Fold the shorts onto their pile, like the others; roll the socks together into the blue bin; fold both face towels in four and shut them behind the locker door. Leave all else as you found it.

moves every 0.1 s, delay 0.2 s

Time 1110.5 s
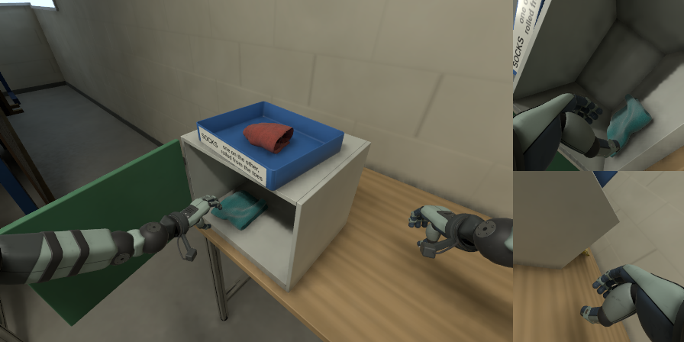C536 R588613339503597526510474596033t512516604i517562605m503562605r489563602e592528248 L463637373532581550456559433049t512492605i518430605m503430605r489429602e397575292 E506536

L491479469497495502500
L492478468497495501500
L492479467497495501500
L492480469497496502500
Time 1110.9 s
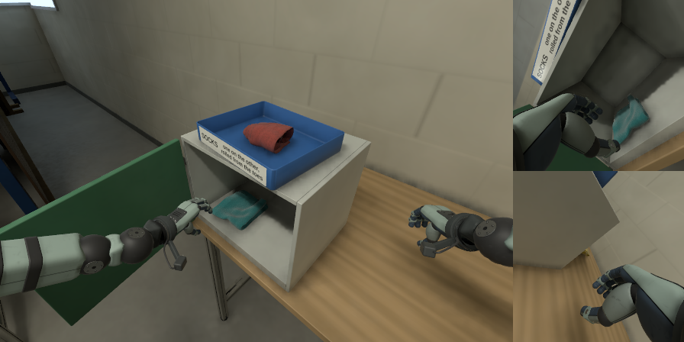C536 R588612339503597526510474596033t512516604i517562605m503562605r489563602e592528248 L459627360527583548459555427049t512492605i518430605m503430605r489429602e387569281 E506536

L493482472497496502500
L495486478498497501500
L496490484498498501500
L498495491
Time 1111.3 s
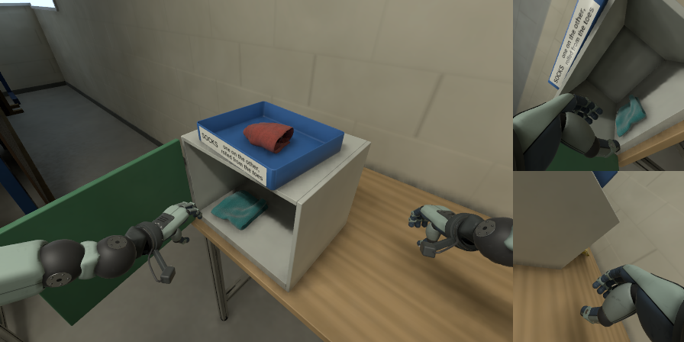C536 R588612339503597526510474596033t512516604i517562605m503562605r489563602e592528248 L456619347522586546463551423049t512492605i518430605m503430605r489429602e380566269 E506536

hold
hold
hold
hold
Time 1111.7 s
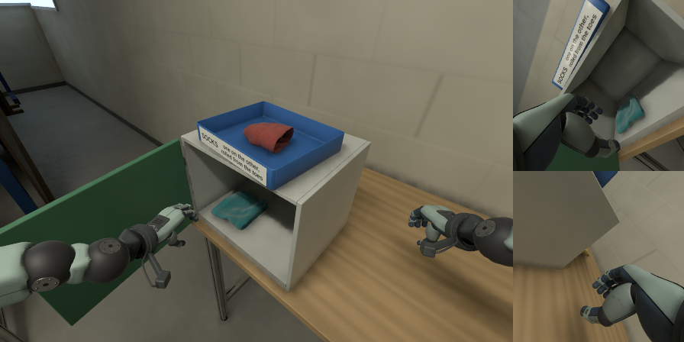C536 R588613339503597526510474596033t512516604i517562605m503562605r489563602e592528248 L455618344521587545463550421049t512492605i518430605m503430605r489429602e378566266 E506536

R498494499 L501493500500499500500
R496489500501500500500 L503486502499498500500t500499500i500501500m500501500r500501500
R494482501502500500500 L505479504498497501500
R493477501503500500500 L506474506498497501500t500498500i500502500m500502500r500502500
R491474501503500500500 L507469507497496501500t500496500m500501500r500502500
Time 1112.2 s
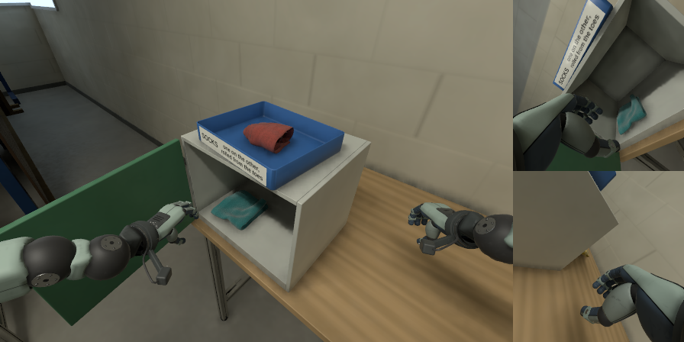C536 R587610339503596526510474596033t512516604i517562605m503562605r489563602e591527247 L456615345520587545465549421049t512491605i518430605m503430605r489429602e379564266 E506536

R489471502503500500500 L508466508497495501500t501488499i500506500m500503500r500503500e520468507
R489469503503500499500 L508465508497495501500t500498500i500502500
R490470502503500499500 L508465508497496501500t500492499i500506500m500504500r500503500
R489470502503500500500 L508465508497496501500t500503500i500500501m500502500
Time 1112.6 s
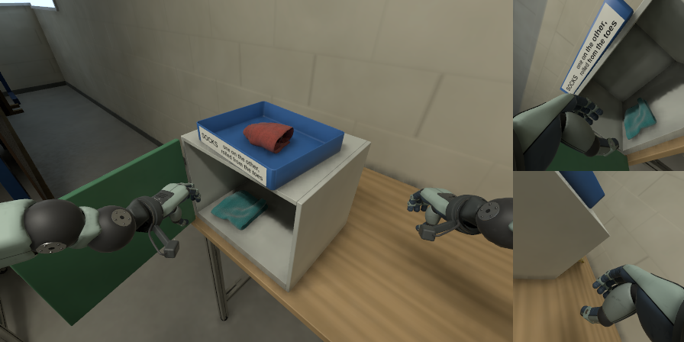C536 R583599341503595530510470595033t512516604i517562605m503562605r489563602e587523243 L458602348516589542469546417042t513487605i518433605m503431605r489432602e386550269 E506536

R489471503503500500500e503499492 L508465508497495501500t500501500i500501500
R490472503503500500500e520509493 L507468508497495502500m500501500r500501500
R493475501e520511495 L507472507497496502500m500502500r500502500
R495481500502501500500e510506498 L506477505
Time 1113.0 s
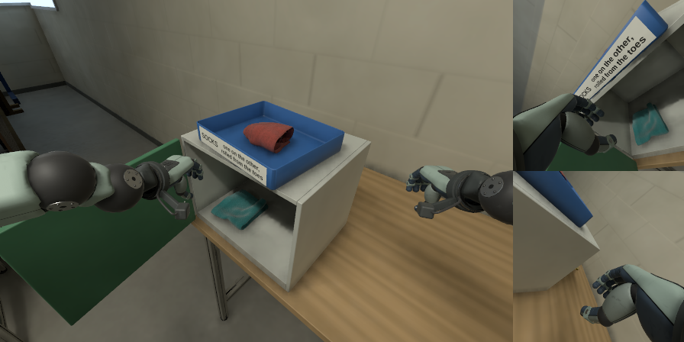C536 R579586342504594534509465593033t512516604i517562605m503562605r489563602e584520239 L462588352512591539474541413037t513484604i518436606m503435605r489434602e396538270 E506536

R495486500e504503500 L503484503499498500500r500501500
R495492500 L500492501
hold
hold
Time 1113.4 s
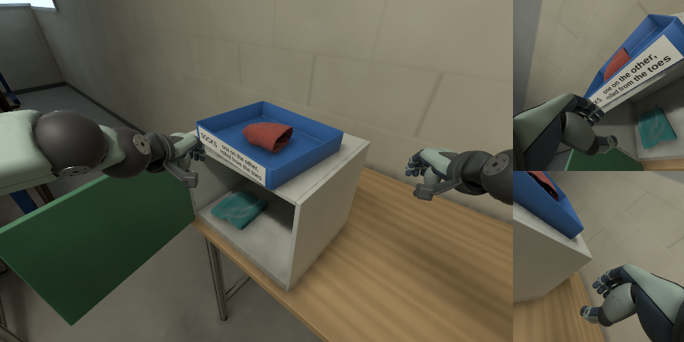C536 R576578343504593537510463592033t512516604i517562605m503562605r489563602e589523237 L463578355509593536477538410036t513485604i518436605m503436605r490436602e402532269 E506536

L500499499
R500499499
R500495499e501497502 L500495498e500497502
R500489499e501490501 L499489498e500490502
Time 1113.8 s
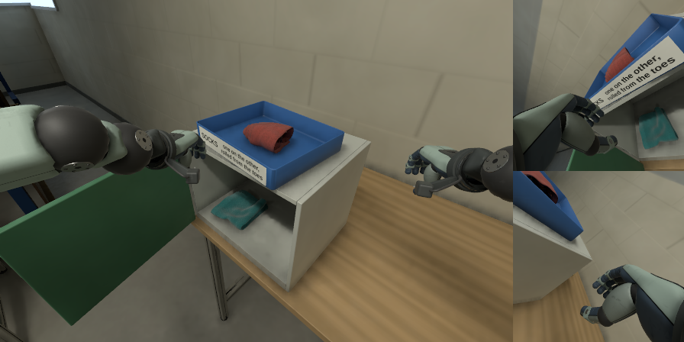C536 R576577343504593537510463592033t512516604i517562605m503562605r489563602e590523237 L464577355509593536478537410036t513485604i518436605m503436605r490436602e403531269 E506536

R500482498e500483501 L499482499e500483502
R500476498e499479500 L500476499e501479501
R500473498e499478500 L500473498e502478500
R500476499e499479501 L500476498e501479500
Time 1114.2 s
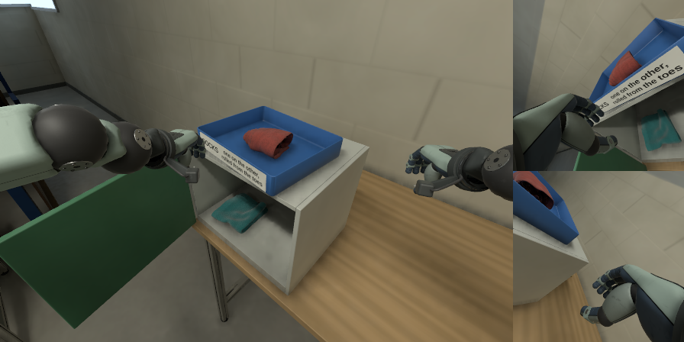C536 R576577343504593537510463592033t512516604i517562605m503562605r489563602e590524237 L464577355509593536478538410036t513485604i518436605m503437605r490436602e402533269 E506536

R499479499e499480502 L500479499e501480501
R499480499e500480502 L500481500e501480502
R500479499e500480501 L499480499e501480502
R500480499e500480502 L499480498e500480501
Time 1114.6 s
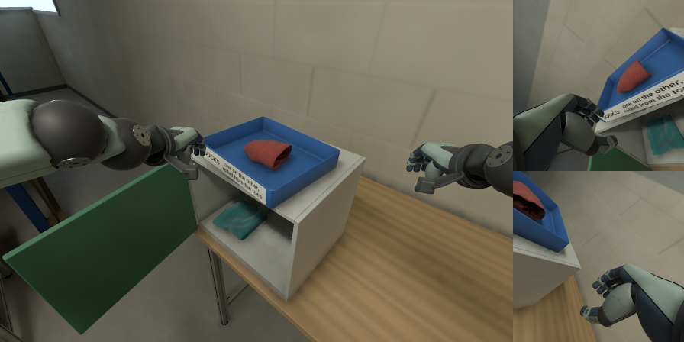C536 R575576343504593537510463592033t512516604i517562605m503562605r489563602e590523237 L464576355509593536478538410036t513485604i518436605m503436605r490436602e403532269 E506536

R500479499e500480502 L500479498e501480501
R500479498e500480502 L500479499e501480502
R500480498e500480502 L500480499e501480502
R500485499e501481503 L500485499e500482503
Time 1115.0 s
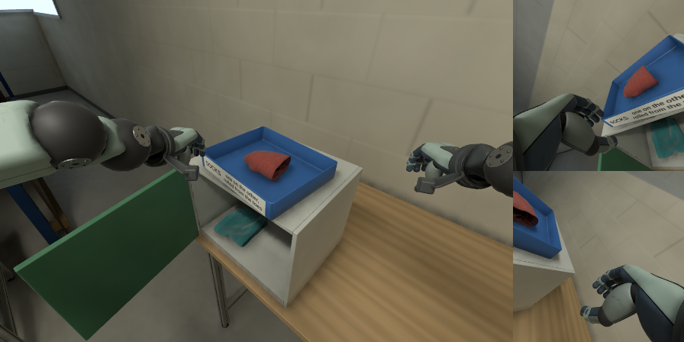C536 R576576343504593537510463592033t512516604i517562605m503562605r489563602e590524237 L464576355509593536478538410036t513485604i518436605m503437605r490436602e403532269 E506536

R499492499e501488504 L500492499e500488503
Re501496503
hold
R500499499
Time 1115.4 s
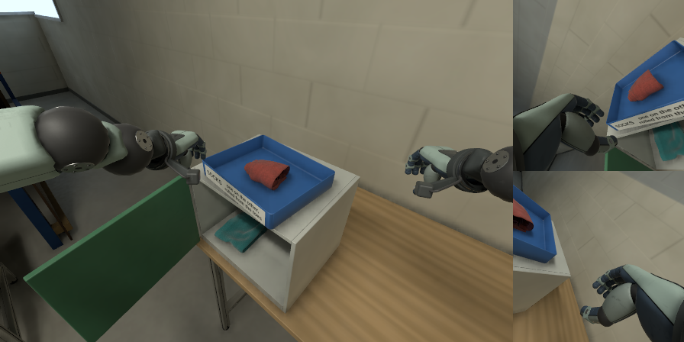C536 R575578343504593537510463592033t512516604i517562605m503562605r489563602e590523237 L464578355509593536478538410036t513485604i518436605m503437605r490436602e403532270 E506536

L499498498
hold
B499502499
B495508498
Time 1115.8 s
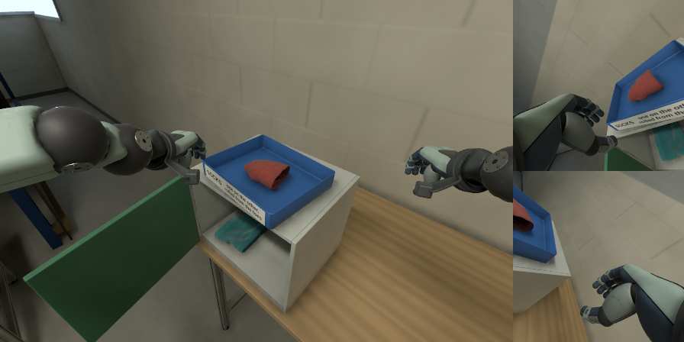C536 R576578343504593537510463592033t512516604i517562605m503562605r489563602e590523237 L464578355509593536478538410036t513485604i518436605m503436605r490436602e402532269 E506536

B490516496
B485525494
B481532492
B477539490
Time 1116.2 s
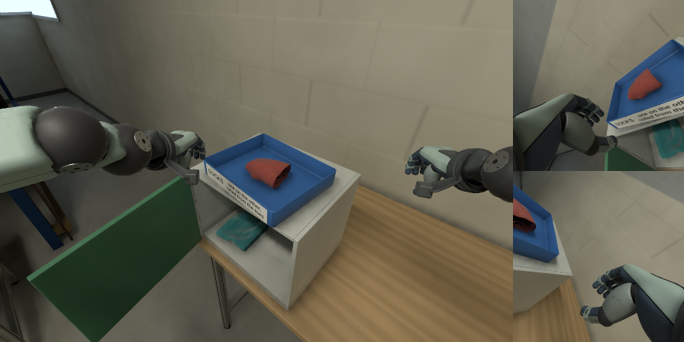C536 R575578343503593537510463592033t512516604i517562605m503562605r489563602e590523237 L463578355509593536477537410036t513485604i518436605m503436605r490436602e401532269 E506536

B473545489
B470550488
B468554487
B466557485
